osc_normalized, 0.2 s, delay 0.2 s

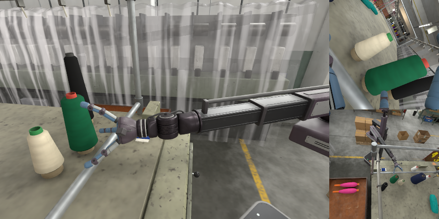R 455 1009 1360, 50 87 -4, 76 -41 51, 142, tips 0 -100 137, 86 49 137, -85 49 138. Camera -40 1070 1660, 73 -52 -45, -58 -81 -1

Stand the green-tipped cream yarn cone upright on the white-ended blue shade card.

[0.000, 0.000, 0.000, 0.000, 0.000, 0.000, -1.00, 0.000, 0.017, 0.010, -0.013, -0.006, 0.013, 0.014, -0.008, 0.014]
